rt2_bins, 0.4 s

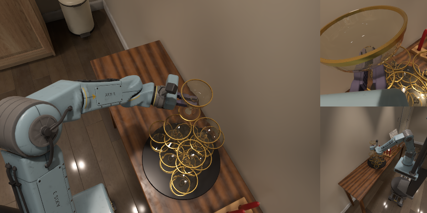R 525 254 347, 84 -52 -13, -53 -85 -1, 9. Camera 248 -12 980, 25 41 -88, 90 -43 6

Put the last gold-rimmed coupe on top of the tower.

0 110 78 121 127 128 114 254
